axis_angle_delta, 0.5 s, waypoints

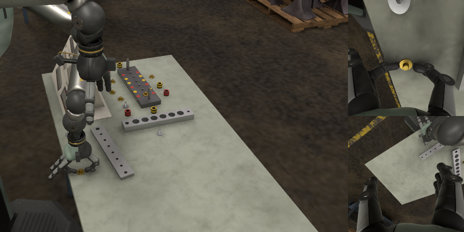R 487 -275 416, 0 0 -100, 0 100 0, 126, tips 0 -75 145, 23 74 147, 0 74 147, -23 74 147. L 380 -137 0, -1 0 -100, 98 21 -1, 26, tips 0 23 129, 23 -100 131, 0 -21 130, -23 -103 129. Base. Camera 682 -1103 1008, 2 80 -60, 100 2 6

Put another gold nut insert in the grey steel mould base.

right position: 0.0 0.0 0.0
left position: -0.1 0.0 0.0; rotation: -0.09 0.94 -0.33 0.1; gripper: 0.7; thumb: 0.0 0.0 -0.1; index: 0.0 0.4 0.3; middle: 0.0 0.7 -0.3; ring: 0.0 0.6 0.5
base: 0.0 0.0 0.0
